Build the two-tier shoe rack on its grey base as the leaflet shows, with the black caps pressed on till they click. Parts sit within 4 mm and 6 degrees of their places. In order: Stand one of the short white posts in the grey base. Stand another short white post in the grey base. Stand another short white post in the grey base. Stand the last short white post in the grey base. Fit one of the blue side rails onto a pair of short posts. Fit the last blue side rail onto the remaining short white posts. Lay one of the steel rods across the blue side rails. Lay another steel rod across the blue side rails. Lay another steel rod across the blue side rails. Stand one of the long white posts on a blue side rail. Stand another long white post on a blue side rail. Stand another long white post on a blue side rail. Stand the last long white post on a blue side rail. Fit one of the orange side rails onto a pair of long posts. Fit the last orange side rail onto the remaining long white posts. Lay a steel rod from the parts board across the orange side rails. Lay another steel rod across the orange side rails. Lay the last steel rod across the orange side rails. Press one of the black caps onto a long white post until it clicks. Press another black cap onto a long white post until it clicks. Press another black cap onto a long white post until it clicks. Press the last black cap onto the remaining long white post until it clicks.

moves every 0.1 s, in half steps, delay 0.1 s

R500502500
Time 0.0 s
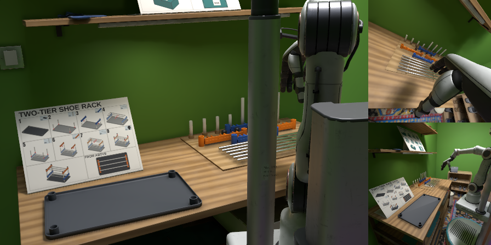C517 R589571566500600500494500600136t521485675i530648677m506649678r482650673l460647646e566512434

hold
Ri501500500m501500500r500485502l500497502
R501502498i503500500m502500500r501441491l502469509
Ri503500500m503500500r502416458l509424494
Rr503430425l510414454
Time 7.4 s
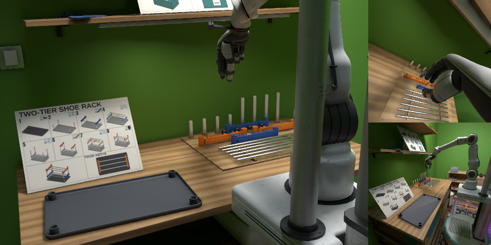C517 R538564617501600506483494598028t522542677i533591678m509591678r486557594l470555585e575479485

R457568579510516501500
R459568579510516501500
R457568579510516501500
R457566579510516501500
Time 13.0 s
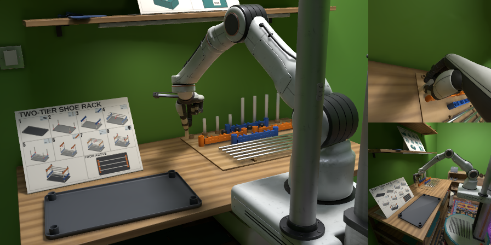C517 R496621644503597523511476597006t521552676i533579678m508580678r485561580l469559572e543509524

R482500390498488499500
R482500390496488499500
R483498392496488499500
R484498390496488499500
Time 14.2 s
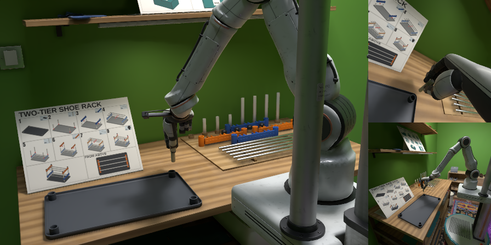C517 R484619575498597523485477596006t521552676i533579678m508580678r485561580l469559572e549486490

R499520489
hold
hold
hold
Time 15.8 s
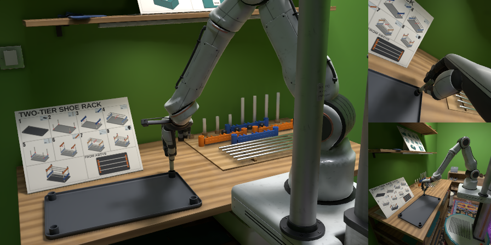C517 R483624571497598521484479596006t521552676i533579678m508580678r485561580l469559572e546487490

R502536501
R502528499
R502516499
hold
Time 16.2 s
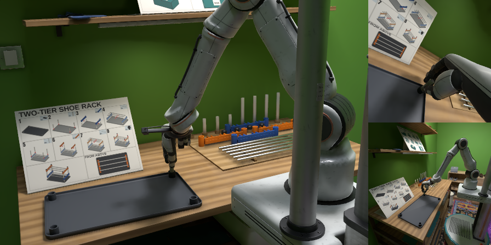C517 R483631571497598521484479596005t521553676i533579678m508580678r485561580l469559572e542490493

hold
Rt500507498i500497499m500496498
Rt500502500i500499500m500499500
Rt500499500i500501500m500501500
Rt500499500i500502500m500501500
Rt500498500i500502500m500502500
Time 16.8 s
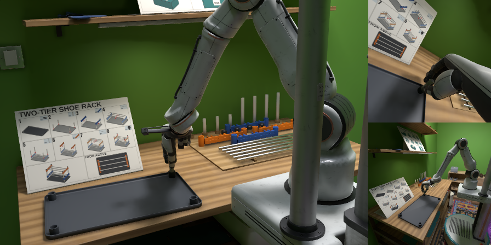C517 R483631571497598521484479596008t521551677i534580678m508581678r485561580l469559572e542490493

Rt500498500i500503500m500503500
Rt500494500i499506500m500507500r500499502l500499502
Ri500506500
Rr500497508l501497507
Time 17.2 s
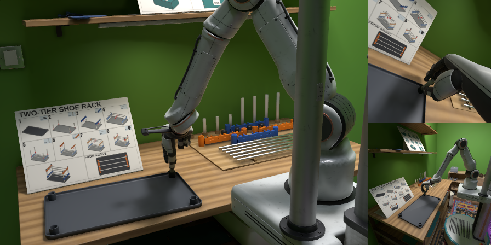C517 R483632571497598521484479596017t521547676i533585678m508586678r485560581l468559573e542490494

Rr500498506l501499505
R502496499l502497505
R502472499r500500503l501498504
R504444499t500497500i500503500m500503500r500500503l501498504
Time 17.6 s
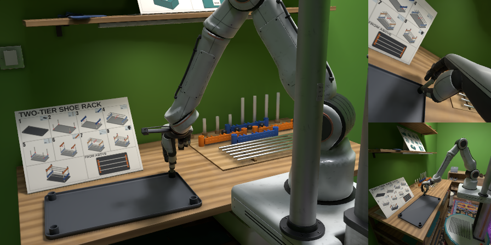C517 R483631571498598521484479596022t521545676i534588678m508588678r486558587l470555580e542490493

R505416504498500499500r500500503
R507404511i500503500r500500503l501501502
R513406533500504500500t501499500r500500503
R522426557500506500500l500501502
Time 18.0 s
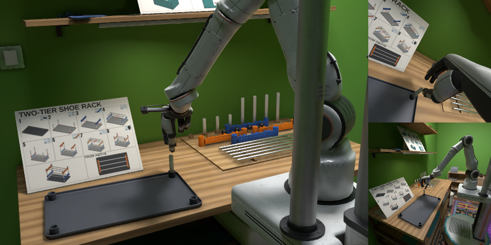C517 R484612573497598521484479597028t521542676i534591678m509591678r486558592l470555583e552484486

R529458582500508500500
R535486597500510500500
R536504601500510500500r500499501
R536508601502510501500
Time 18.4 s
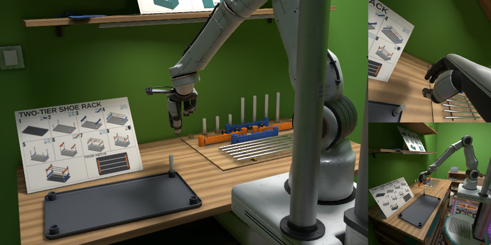C517 R490604591499598520491480597028t522542676i534592678m509591678r486558593l469555585e556483489

R538512602504512501500
R538512602504512501500
R538512602504512499500
R536512601504510499500
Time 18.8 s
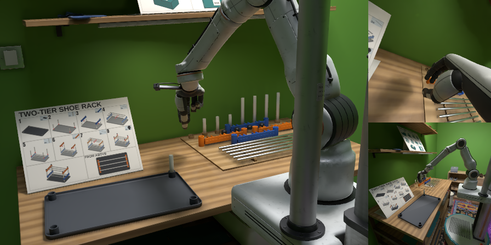C517 R497606613500598520498480598028t522542676i534592678m509591678r486557594l469555585e553488501

R536512601504510501500
R536512601504512501500
R536512601504512501500
R536512601504510501500
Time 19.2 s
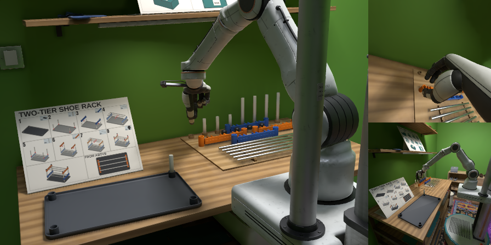C517 R504609636502598521506479598028t522542676i534592678m509591678r486557594l469555585e551496514

R535510603504510499500
R534512600504512499500
R536512601504512501500
R536514601504510501500
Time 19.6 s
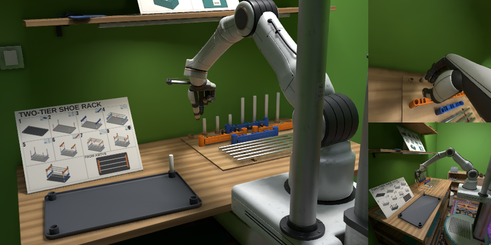C517 R511611658503598521514479597028t522542676i534592678m509591678r486557594l469555585e550508527

R535514599504510501500
R532520594504510499500
R522530565504508499500
R514536538
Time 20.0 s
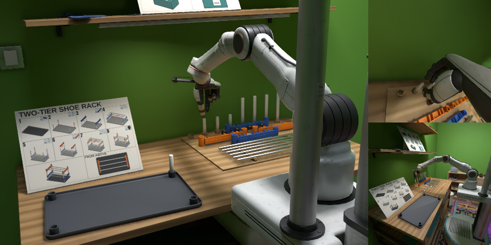C517 R518614679505598521520479596028t522542676i534592678m509591678r486557594l469555585e551526540

R506526514
hold
hold
hold
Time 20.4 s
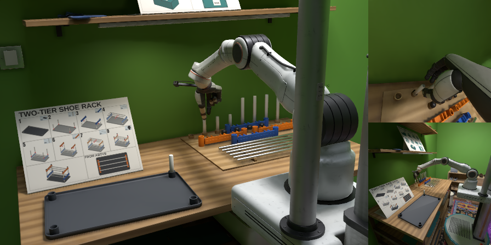C517 R519618682505597522521478595028t522542676i534592678m509591678r486557594l469555585e550533543

hold
R501502498
R498510501
R494522505
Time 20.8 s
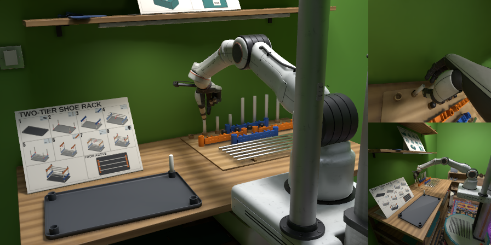C517 R519619682505597522521477595028t522542676i534592678m509591678r486557594l469555585e550533543

R496536505
R499540502
R500538500t500504500i500495500m500495500
R501534498
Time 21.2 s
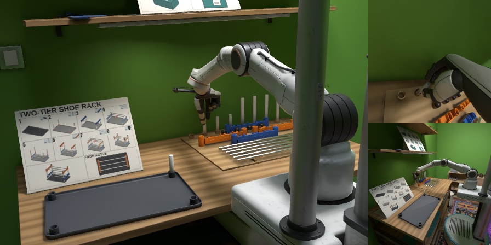C517 R518626683505597522522477595028t522542676i534591678m509591678r486557594l469555585e549539545

R501526498t500504500i500495500m500495500
Rt500504500i500495500m500495500
Rt500504500i500495500m500495500
Rt500504500i500495500m500495500
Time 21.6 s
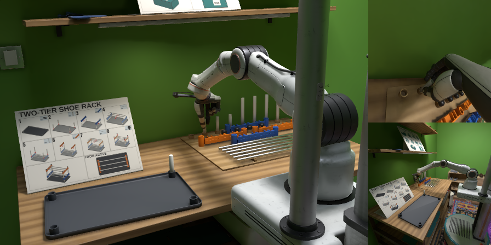C517 R518630683505597522521477595015t522547676i534584678m509584678r486557594l469555585e549541546

Rt499504500i500495500m500495500
Rt499504500i500495500m500495500
Rt500499500i500495500m500499500
hold
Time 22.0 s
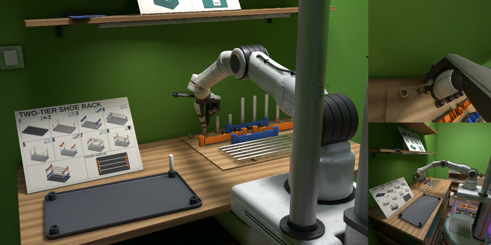C517 R518630683505597522521477595007t521550677i534579678m509579679r486557594l469555585e549541546

R501492498t500505498i499499499m500497498r500500499l501500499
R501476496t501510498i499499499m500495498r500500496l501501496
R501464496
R501462498t500508498i499497499r500500496l501501496
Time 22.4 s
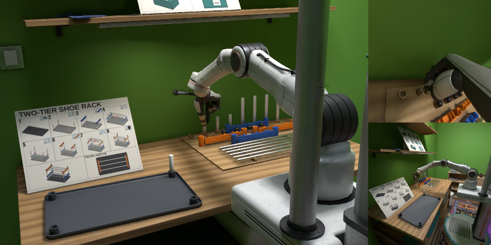C517 R518627683505597522521477595006t522551677i534578678m509579678r486557592l470556582e549540545

R501474498r500500496l501501496
R501488498r500500496
Rr500501496l500501497
Rr500501496l500501497
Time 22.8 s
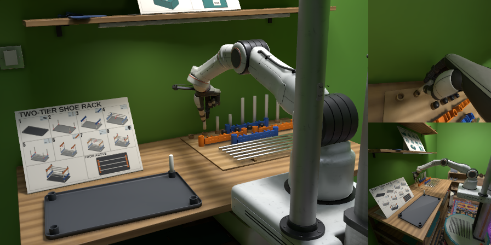C517 R518622683505597522521477595006t522551677i533578678m509579678r486557587l470557578e550537544

hold
Rr500501497l500501497
hold
R501500496r500502498l500501498
hold
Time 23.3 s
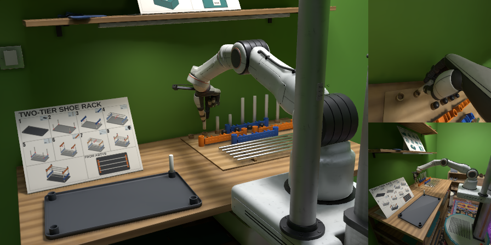C517 R518622683505597522521477595006t522551677i533578678m509579678r486558582l469559574e549537544

Rr499502498
hold
hold
R500474485500502500500
R499450470
